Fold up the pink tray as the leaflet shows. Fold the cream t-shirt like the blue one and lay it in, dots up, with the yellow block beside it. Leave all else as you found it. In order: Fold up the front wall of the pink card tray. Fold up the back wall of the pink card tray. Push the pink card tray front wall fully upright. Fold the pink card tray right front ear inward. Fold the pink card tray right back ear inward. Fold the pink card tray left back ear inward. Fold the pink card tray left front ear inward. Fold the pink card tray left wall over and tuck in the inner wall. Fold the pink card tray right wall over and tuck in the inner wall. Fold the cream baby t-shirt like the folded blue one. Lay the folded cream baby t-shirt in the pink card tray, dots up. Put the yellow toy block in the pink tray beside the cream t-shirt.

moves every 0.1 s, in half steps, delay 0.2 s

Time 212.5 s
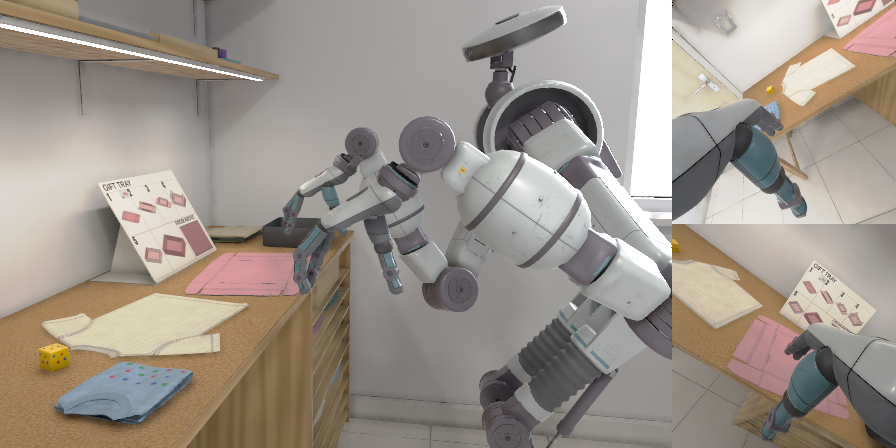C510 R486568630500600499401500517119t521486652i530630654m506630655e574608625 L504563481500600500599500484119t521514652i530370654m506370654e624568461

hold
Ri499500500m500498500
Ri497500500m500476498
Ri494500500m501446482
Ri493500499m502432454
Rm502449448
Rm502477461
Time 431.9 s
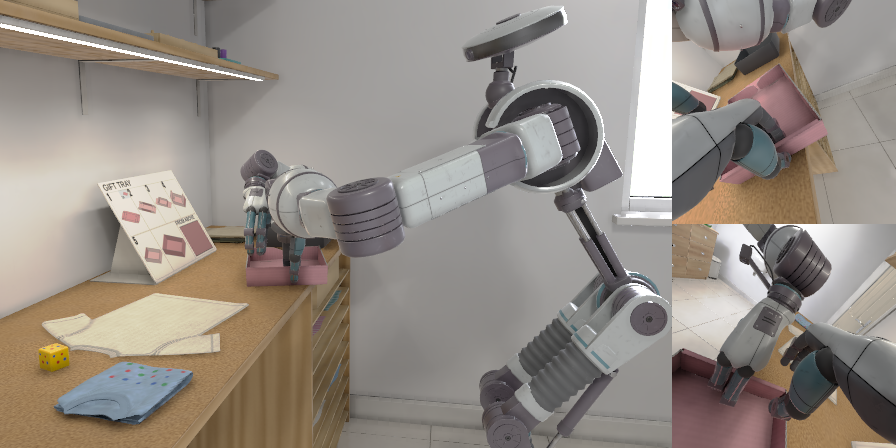C510 R448578634499598478496478403062t522516653i530599655m506599655e540579715 L471600626501600493512493401005t522445650i529421654m507420653e511539499

R511498579490508500500t500501500i500499500m500499500 L500498500
R531494566488510502500t500503500i500498500 L495500494498504501500
R550496555486514501500t500501500i500499500 L491502489500508500500
R571496543484514503500 L486500483500512500500
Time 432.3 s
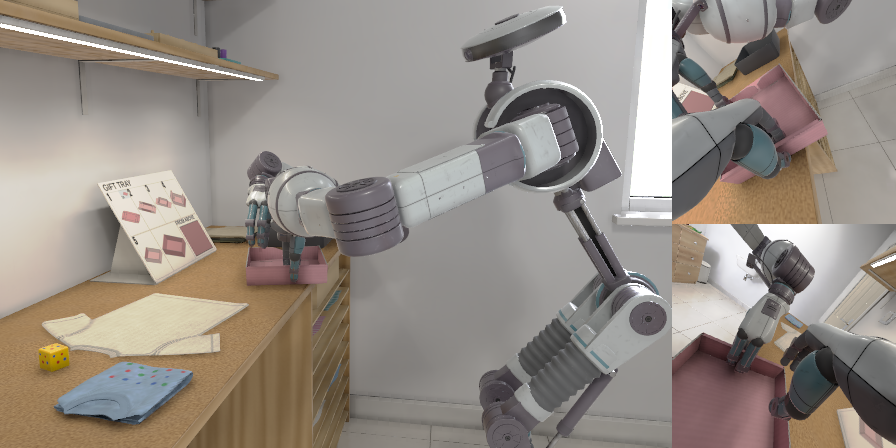C510 R449578652496596471491470405062t522517653i530598655m506599655e548582724 L471599627501600492511492401005t522445650i529421655m507420653e511539499

R582498534483514504500i500501500 L482500478499514498500
R590496527483516504500 L480500475497516500500
R591498526481516502500 L480502475498518501500
R591498526481514502500 L480502475500518500500
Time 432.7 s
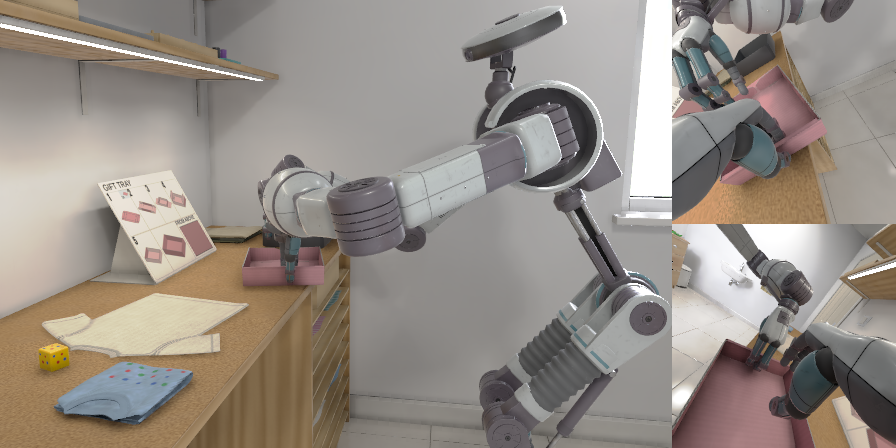C510 R463577660490591460482459411060t522518653i530598655m506599655e569592733 L468599623500600492503492400005t523445650i529420655m507420653e511539498

R587502530481514502500 L480502475499516498500
R580508535483512504500 L478500477499516498500e497492503
R571518543484510503500 L478500477498518501500t502484493i500514496e495492504
R560528551487506503500 L478500477498518501500e497494503
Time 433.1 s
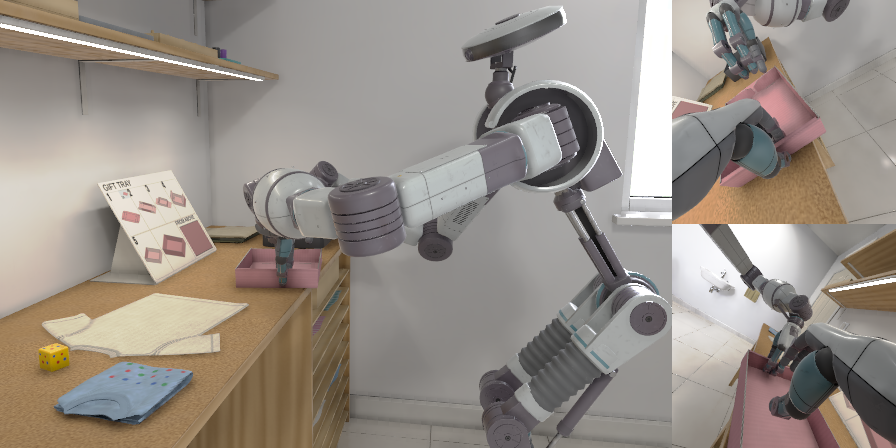C510 R479576666483586452474449418060t522517653i530598655m506599655e587598738 L464599618500600493492493401005t523445650i529420655m507420653e511539498

R551538559488502502500 L478502477500518500500
R542542561491500502500 L477500475499516498500
R534544560491498502500 L480502475497516500500
R529540554494498502500 L480500475498518501500
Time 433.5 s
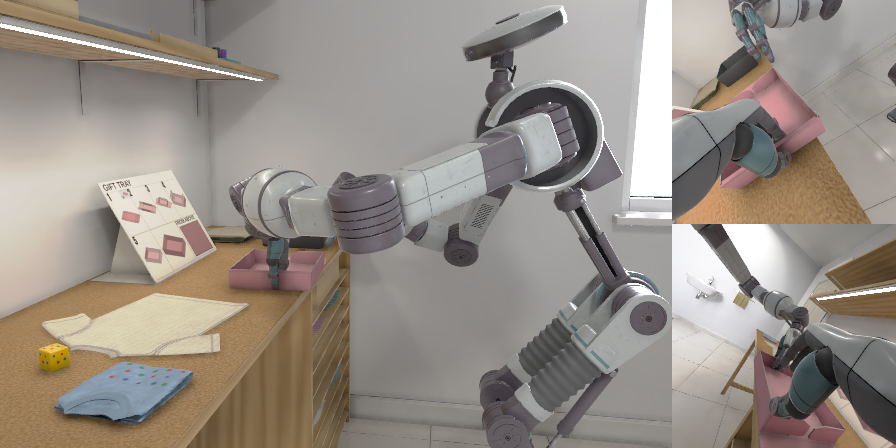C510 R492581676478580444471440425060t522517653i530598655m506599655e608603739 L459599613498600493479493402004t523445650i529420655m507420653e511538498

R524532545496500501500 L479500478498518501500
R514520527 L484504484497512500500
L491504489499508498500
L495504494500504500500
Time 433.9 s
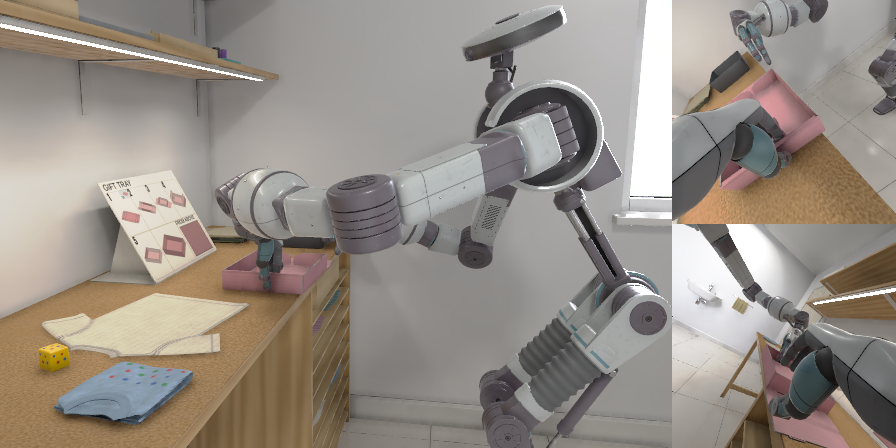C510 R499589688476576440473435429060t522517653i530598655m506599655e620604739 L455599608497600493466492406004t523445650i529420655m507421653e510538500

hold
hold
hold
hold
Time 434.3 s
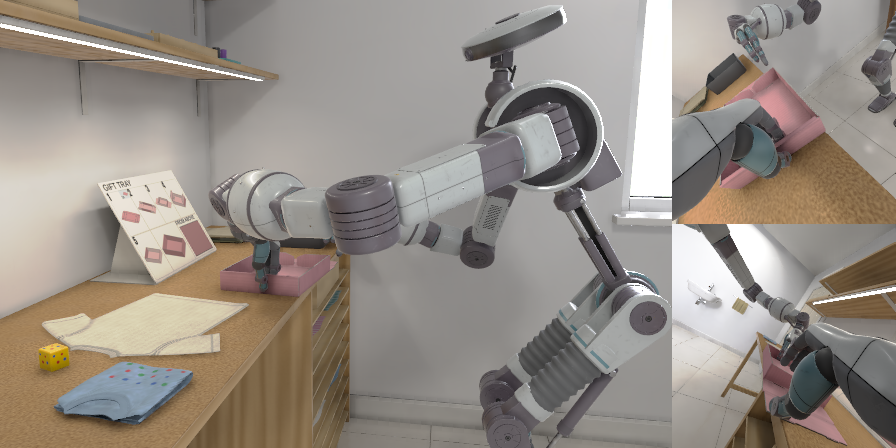C510 R499590688477577440473436428060t522517653i530598655m506599655e620604739 L454600606497600493464493407004t523445650i529420655m507421653e510538500

hold
R502498499
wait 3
L501502502498502501500
L503502500498504501500
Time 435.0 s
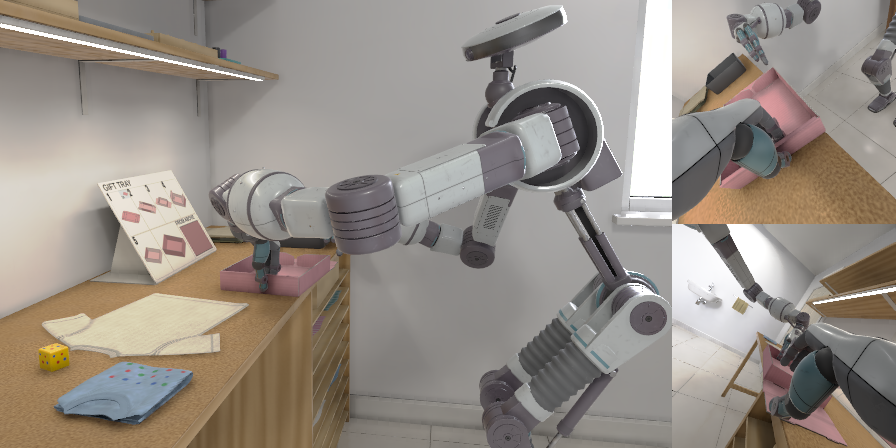C510 R499589688477577440473436428060t522517653i530598655m506599655e620604739 L454600606497600493464493407004t523445650i529420655m507421653e510538500

L503502500500508500500
L502500499500508500500
L502500499500508500500
L504500499499510498500
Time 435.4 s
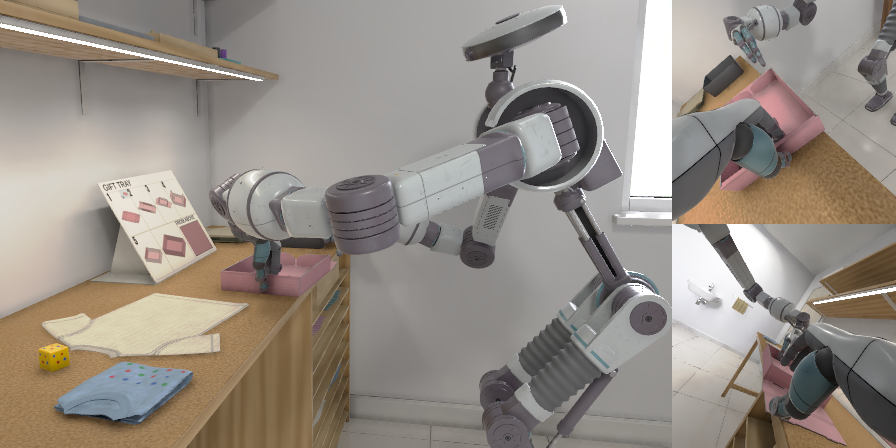C510 R499589688477577440473436428060t522517653i530598655m506599655e620604739 L454600607497600493461493408004t523445650i529420655m507421653e510538500

L503500500499508498500
L501500502498506501500
hold
hold
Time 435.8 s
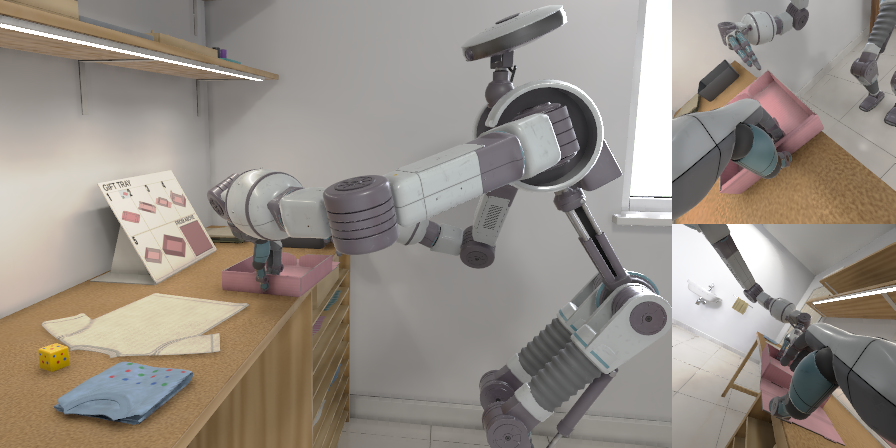C510 R499589688477577440473436428060t522517653i530598655m506599655e620604739 L455600606497600493456493410004t524445650i529420655m507421652e509539501

hold
Lt500485493m499502499
L502500499
hold
